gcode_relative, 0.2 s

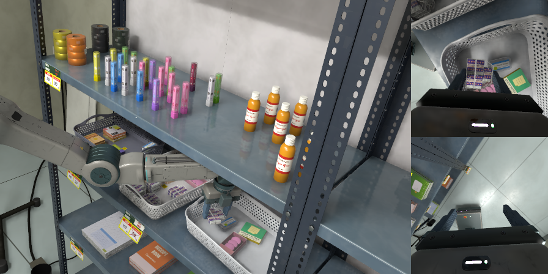R 725 -240 123, 0 0 -100, 0 -100 0, 110. L 785 300 81, -8 11 -99, 95 30 -4, 60. Camera 621 -659 908, 9 86 -49, 99 -4 11

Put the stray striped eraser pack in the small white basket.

T2 G91 G1 X-2.3 Y2.2 Z1.7 A-1.7 B1.6 C12.5 S57.4
